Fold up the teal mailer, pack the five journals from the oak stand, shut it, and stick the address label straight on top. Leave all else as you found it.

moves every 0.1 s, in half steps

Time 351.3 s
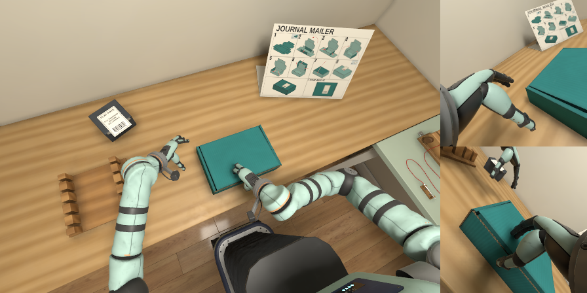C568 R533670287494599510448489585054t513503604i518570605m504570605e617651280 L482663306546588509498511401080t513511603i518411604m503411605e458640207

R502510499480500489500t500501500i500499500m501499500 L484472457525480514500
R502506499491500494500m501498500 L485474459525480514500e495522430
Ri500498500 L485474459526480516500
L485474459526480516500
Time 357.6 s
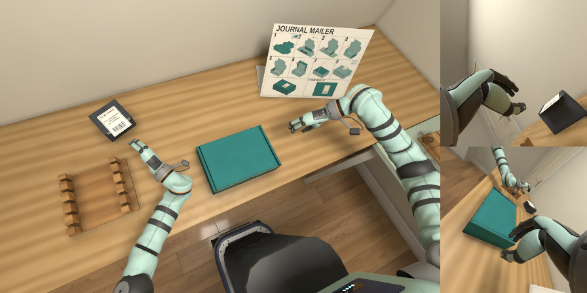C568 R584650327490600500401490496030t513518604i518560605m503560605e663631285 L444658312430543557534590473026t513480604i517441605m503442605e461641211

hold
Le497486510
hold
hold
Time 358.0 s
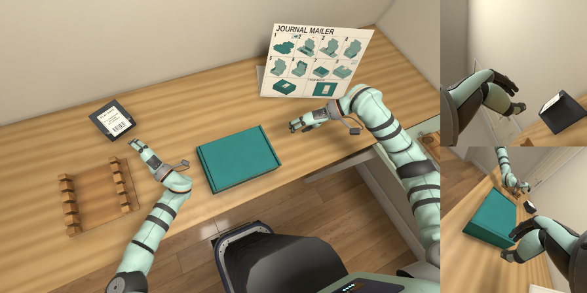C568 R584650327490600500401490496030t513518604i518560605m503560605e663631285 L444658312430544557534590473026t513480604i517441605m503442605e458636214

L500498497
B501504497
B505515490
R496496498 B510530482
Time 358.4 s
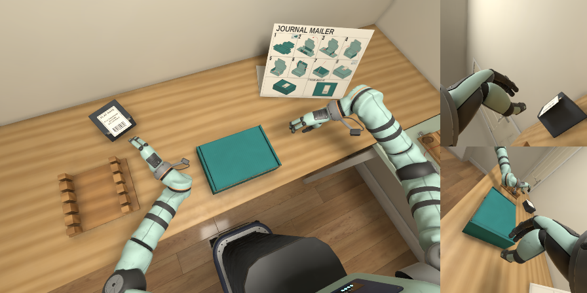C568 R584650327490599500401490498030t513518604i518560605m503560605e661631284 L444657314431543558533590472026t513480604i517441605m503442605e456636215

B513540476
B515543474
B513540476
B509529482
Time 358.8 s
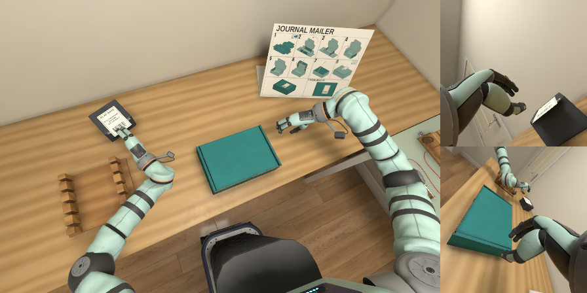C568 R572650326491600500401491505030t513518604i518560605m503560605e649631277 L431659324436544563532590470026t513480604i517441605m503442605e439636224

B504513492
hold
hold
hold
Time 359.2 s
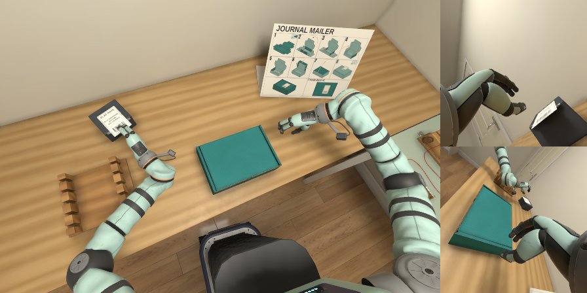C568 R574650325490599501401490506030t513518604i518560605m503560605e647631275 L434657324436543563531590469026t513480604i517441605m503442605e436636225

hold
hold
hold
hold
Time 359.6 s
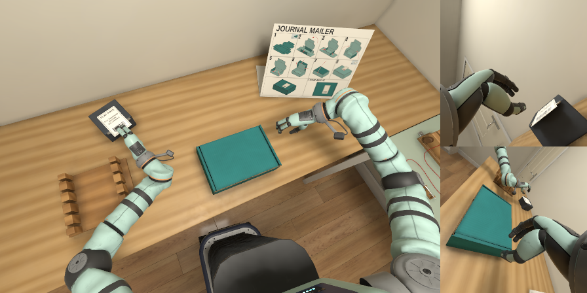C568 R572650325491600501401491506030t513518604i518560605m503560605e647631276 L432658324436544563532590469026t513480604i517441605m503442605e436636225

hold
hold
L495514503t500498500i500501500m500502500
L490534510t500496500i500504500m500503500
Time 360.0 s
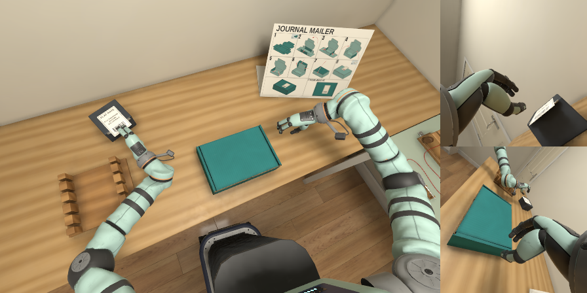C568 R573650325490600501401490506030t513518604i518560605m503560605e647631276 L432661325436544563531590470024t513479604i517442605m503443605e437636226

L486546512m500503500
L486552515i500501500m500501500
L477542523t500492498i500503499m500502499
L469528529t500499500i501500500m500501500
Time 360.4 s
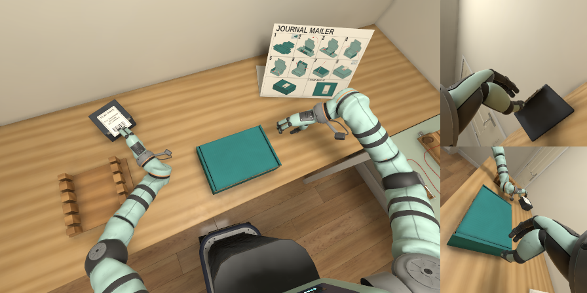C568 R573650325491600501401490506030t513518604i518560605m503560605e647631276 L427671330436544563531590470015t513473604i517445605m504445605e443640230

L471516528t500495499i500503500m500502500
L478504521t501493498i500506499m500503499
L487496509t500502500i500499500m500499500
L496494501t499505502i500498501m500499501
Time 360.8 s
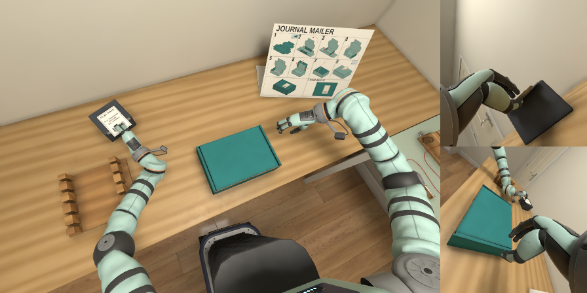C568 R573650325490600501401490506030t513518604i518560605m503560605e647631276 L423673334436544563531590470011t513471603i518448604m504447604e447640234

Lt499507502m500498501
hold
Lt500497500i500503500m500503500
Lt500494500i500506500m500505500
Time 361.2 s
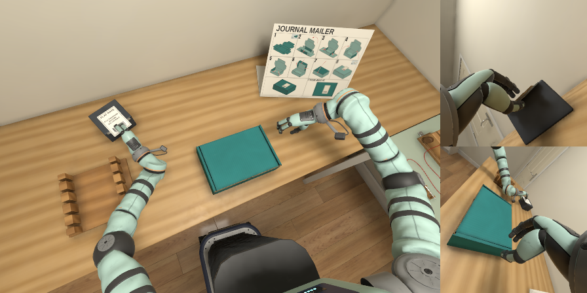C568 R573650325490600501401490506030t513518604i518560605m503560605e647631276 L423673334436544563531590469015t513474605i518447606m504447605e447640234

Lt500494500i500506500m500505500
Lt500494500i500506500m500505500
Lt500495500i500506500m500505500
Lt500495500i500506500m500505500
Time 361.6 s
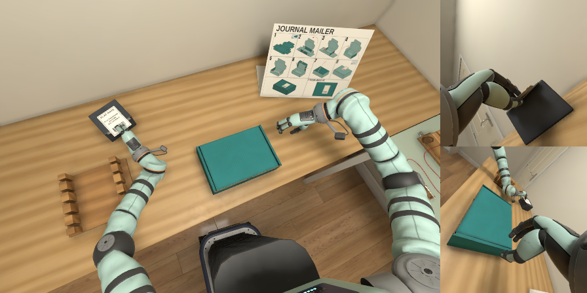C568 R573650325490600501401490506030t513518604i518560605m503560605e647631276 L423673334436544563531590469002t513468605i518454606m504453605e447640234

Lt500495500i500505500m500505500
Lt500496498i500504498m500501499
Lt501490496i499508497m500502498
Lt502484493i499511495m500504497
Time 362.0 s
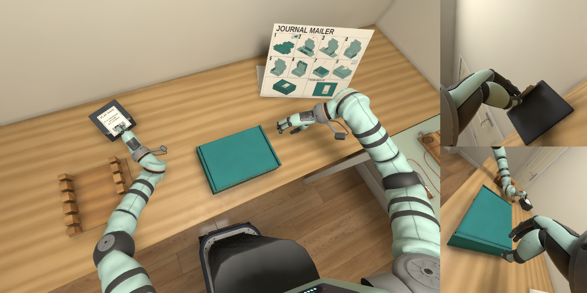C568 R573650325490600501401490506030t513518604i518560605m503560605e647631276 L423673334436544563531590469000t513466604i518455606m503454605e447640234

Lt502484493i499512494m500505497
hold
L500496497i498512495
L502484496e493488505
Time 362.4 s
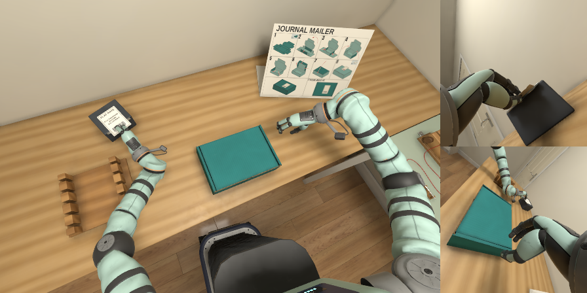C568 R573650325490600501401490506030t513518604i518560605m503560605e647631276 L422673334436544563531590470000t513464604i518455606m503455605e447640234

L504470495
L504462495t501487495
L505458494
L502450496501500502500
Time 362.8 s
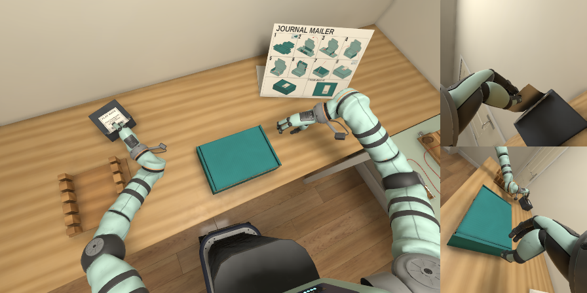C568 R573650325490600501401490506030t513518604i518560605m503560605e647631276 L423665334436544563531590469000t512464604i517456605m503455604e442636233

L500440497
L505428497502500503500
L513420494e478466496
L531428488504504502500e479472495
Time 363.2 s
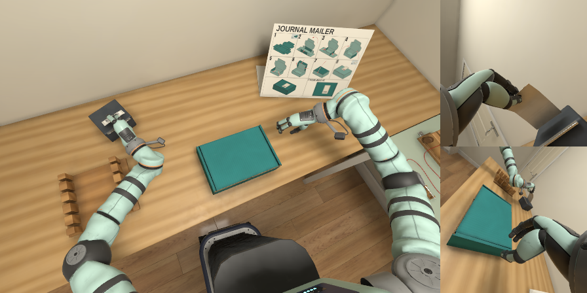C568 R573650326490600501401490506030t513518604i518560605m503560605e647631276 L425649333436542564530591470000t512464604i517456605m503455604e437630231

L550442481504506502500e488486494
L567464477501506502500e498502497
L577482474501508502500e506514498
L580494475501508502500e510522500
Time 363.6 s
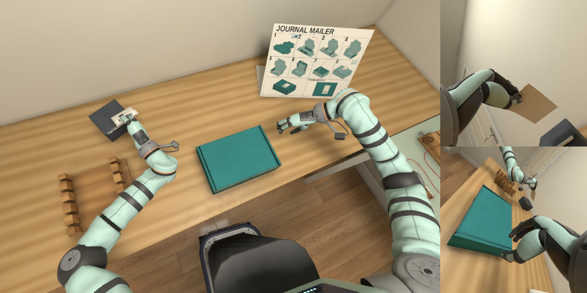C568 R573650325490600501401490506030t513518604i518560605m503560605e647632276 L441643328439541568527591470000t512464604i517456605m503455604e435630229

L580498475500508500500e515522504
L582500474500510500500e518524504
R502496499 L582498474500510500500e522524507
L582498474502508499500e524526510
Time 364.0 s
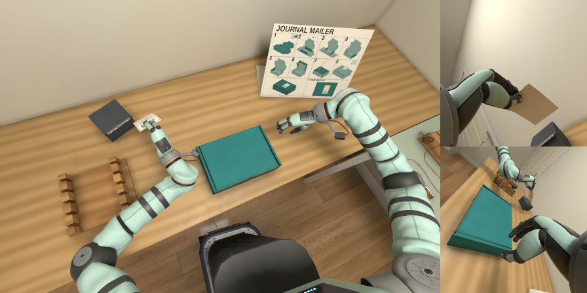C568 R573650326490600501401490506030t513518604i518560605m503560605e647631276 L459643323444541572525591467000t512464604i517456605m503455604e438635229

L580498475503508500500e525526511
L579498473501508502500e528526512
L579498473500508500500e531524512
L579498473500508500500
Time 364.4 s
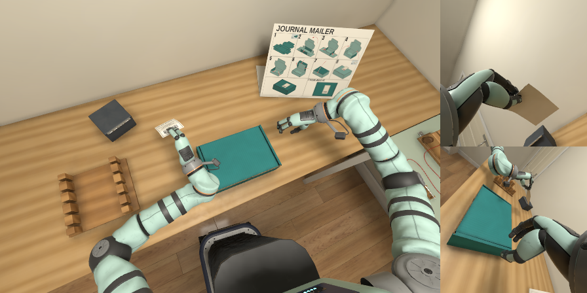C568 R573650326490600501401490506030t513518604i518560605m503560605e647631276 L478643318449541576523591466000t512464604i517456605m503455604e445641232

L579496473500510500500
L579496473500510500500
R499498498 L579498473500508500500e542522517
L579498473500508500500e544518518
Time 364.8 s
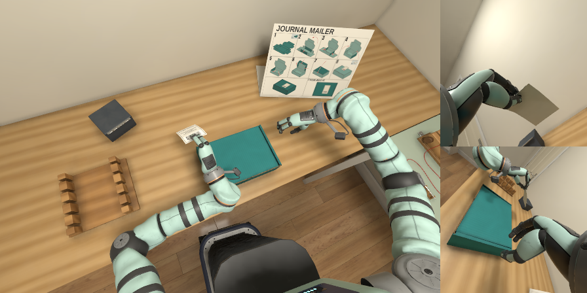C568 R573650326490600501401490506030t513518604i518560605m503560605e647631276 L496643313454541579521591465000t512464604i517456605m503455604e453647234

R499496498500500497500 L580498475500510500500e548518515
R500496497 L579498473500510500500e549520514
R500498497500500500500 L576498473502508499500e551518513
L577496474502508499500
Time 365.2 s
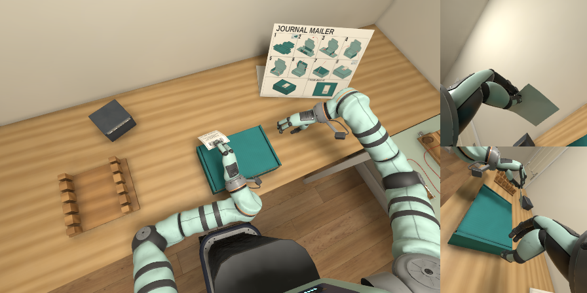C568 R573650326491600500401491506030t513518604i518560605m503560605e647631276 L514643308459541582519591464000t512464604i517456605m503455604e464651237

R499496498 L580496475500510500500
L579498473500510500500
L575498474500508500500e554510511
L564498476500508500500e547504511
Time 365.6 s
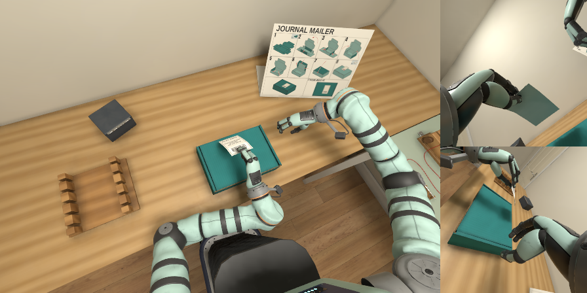C568 R573650326491600500401491506030t513518604i518560605m503560605e647631276 L532643303464541584516591462000t512464604i517456605m503455604e477655239

L549496482500506500500
L526496489
hold
hold
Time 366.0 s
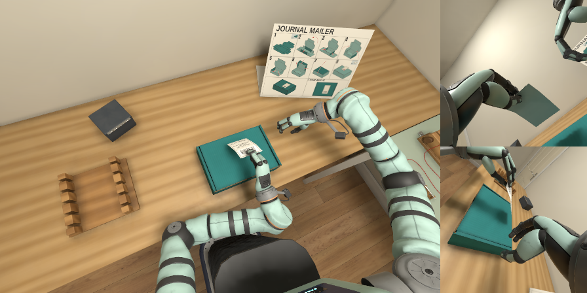C568 R573650326491600500401491506030t513518604i518560605m503560605e646631276 L537643301466541585515591462000t512464604i517456605m503455604e483655240

hold
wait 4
Li499512494
hold
hold
